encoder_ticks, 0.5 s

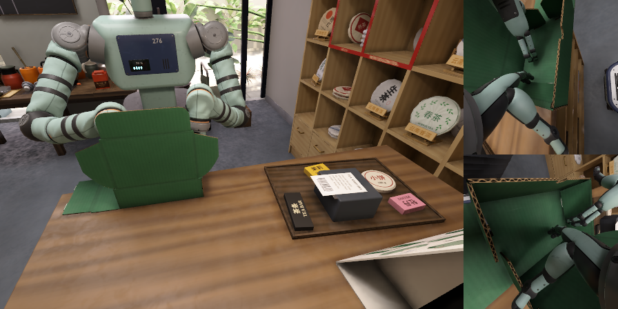R joints 46 28 -46 102 77 -101 -16, 461 -68 890, 41 -33 -85, -12 91 -40, 81, tips 15 -31 89, 18 110 89, 4 111 90. L joints 26 16 -24 117 77 -138 51, 388 110 899, -18 27 -95, -71 63 31, 81, tips 13 31 89, 18 -110 90, 3 -111 91. Torso joints 293. Base. Camera 1007 64 1336, -81 20 -55, 25 97 0
2569,2370,1530,3208,2921,903,1871,81,15,-31,89,18,110,89,4,111,90,2344,2227,1770,3380,2922,480,2634,81,13,31,89,18,-110,90,3,-111,91,293,0,0,2048

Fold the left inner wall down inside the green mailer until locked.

2569,2362,1517,3187,2904,906,1859,81,15,-26,93,28,110,89,4,111,90,2363,2236,1796,3327,2919,575,2465,81,13,20,99,18,-99,99,4,-97,101,292,0,0,2048
